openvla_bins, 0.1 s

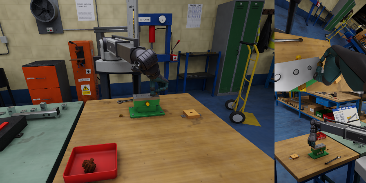R 101 19 783, 2 93 36, 61 -29 74, 5, tips 18 30 104, 18 65 105, 6 36 86, -8 31 78, -18 32 70. Base. Camera 394, -2 -93 -36

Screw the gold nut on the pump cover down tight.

128 128 128 128 128 128 0 128 128 128 128 128 128 128 128 128 128 128 128 128 128 128 128 128 128
